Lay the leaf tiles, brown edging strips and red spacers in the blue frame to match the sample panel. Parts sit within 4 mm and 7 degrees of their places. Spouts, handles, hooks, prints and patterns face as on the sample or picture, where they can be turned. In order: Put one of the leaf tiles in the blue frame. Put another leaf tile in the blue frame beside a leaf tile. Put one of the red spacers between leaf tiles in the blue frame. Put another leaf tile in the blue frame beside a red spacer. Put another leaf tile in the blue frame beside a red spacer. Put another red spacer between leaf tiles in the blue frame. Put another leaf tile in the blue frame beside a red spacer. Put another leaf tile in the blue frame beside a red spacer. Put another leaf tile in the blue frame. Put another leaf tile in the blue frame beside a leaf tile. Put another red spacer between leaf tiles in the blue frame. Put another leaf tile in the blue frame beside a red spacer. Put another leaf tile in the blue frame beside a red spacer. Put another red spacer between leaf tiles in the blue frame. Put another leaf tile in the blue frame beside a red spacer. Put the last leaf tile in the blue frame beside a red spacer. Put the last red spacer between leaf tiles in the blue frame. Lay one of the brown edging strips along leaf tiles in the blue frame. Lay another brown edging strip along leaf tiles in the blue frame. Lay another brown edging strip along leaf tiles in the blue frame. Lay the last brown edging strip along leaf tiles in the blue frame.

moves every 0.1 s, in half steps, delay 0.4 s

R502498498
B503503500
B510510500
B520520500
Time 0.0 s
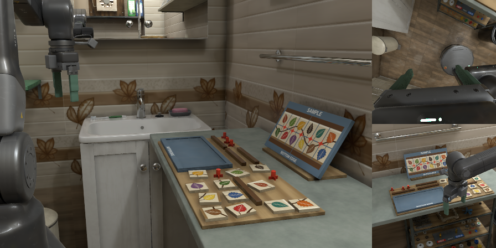C513 R415540499500600500563500423110e417447413

B530530500
B537537501
B541541501
R500500500 B542542500
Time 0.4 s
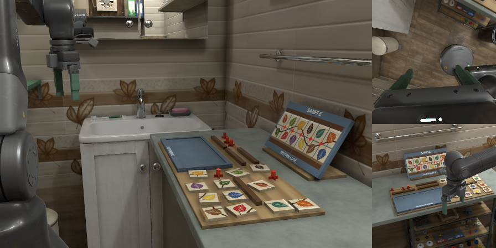C513 R416539504500600500563500423110e417447419

B541541500
B537537501
B531531501
B524523500
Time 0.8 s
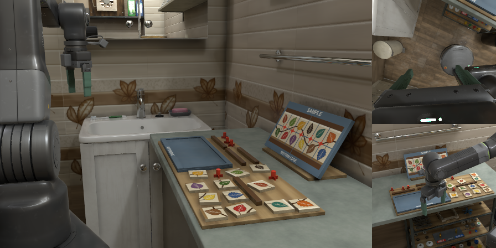C513 R418540529500600500563500423110e420447443

B515514500
hold
hold
R505500492500500500460 B500500500
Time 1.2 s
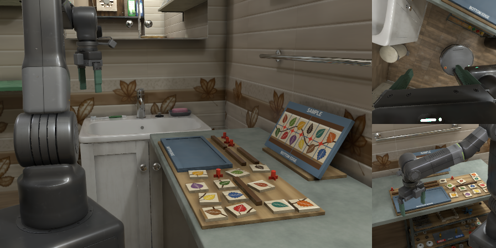C513 R420540550500600499564499423110e422447463

R515506489500502500460
R534514475500504500460
R553520454500506500500
R573526436500510500460
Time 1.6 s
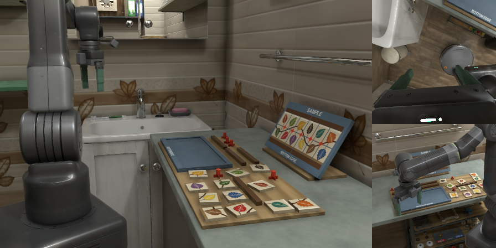C513 R421540550500600500564500423110e422447465

R587532427500512500479
R590534423500512500500
R590534423500512498500
R592534423500512498500
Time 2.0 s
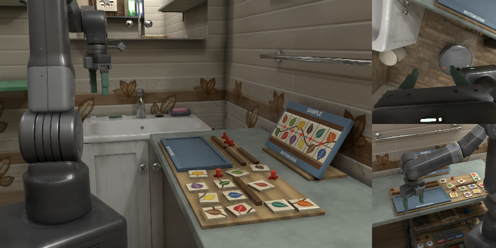C513 R432545542500600499559500420062e425446459

R592534423500512500500
R592534423500512500500
R592534423500512498500
R592536423500512498500
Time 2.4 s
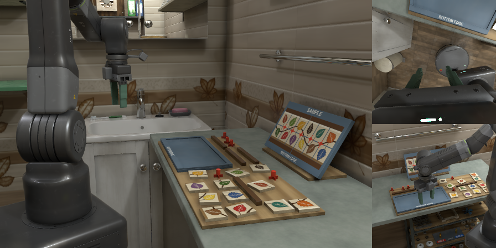C513 R452552525500600500552500415059e428444451

R592536423500510498500
R592536423498510498500
R592534423498512498500
R594534422500512498500
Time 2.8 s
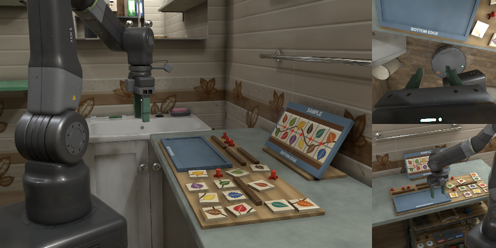C513 R472560508499600501544501410059e431444448

R594536422500512498500
R594536422498512498500
R594534424498512498500
R592534425500512498500
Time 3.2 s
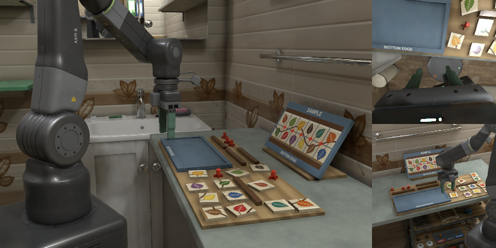C513 R492568491499600501536501407059e438445452

R589534427500510498500
R577530436498508498500
R562524449498508498500
R540514467
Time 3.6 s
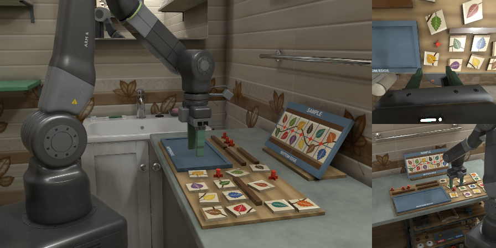C513 R512576474499600501527501404059e454448456

R519506484
R506500496500502498500
hold
hold
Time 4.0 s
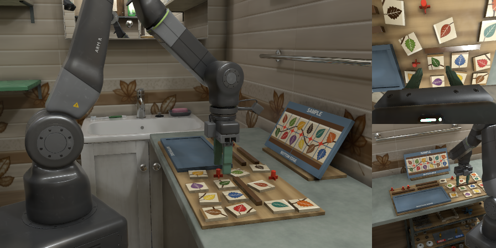C513 R526581463499600501522501402059e466452455

hold
hold
hold
hold
hold
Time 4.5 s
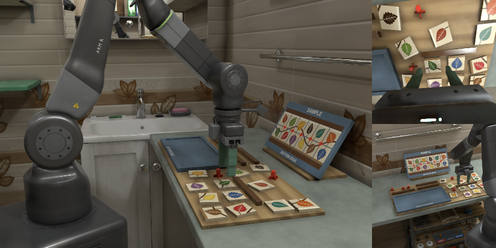C513 R527582462500600501521501402059e467453455

hold
R498498500498498500500
hold
R498500500500500500500
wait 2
R494512504
R492526507
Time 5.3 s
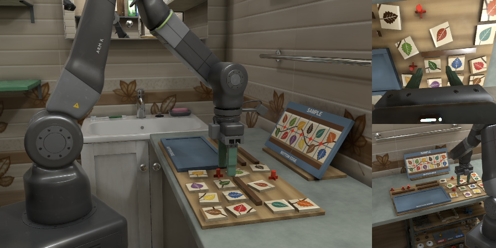C513 R527582462500600500521500402059e467453456

R494532504
R498528502
R500524500
R498518500
R498510498
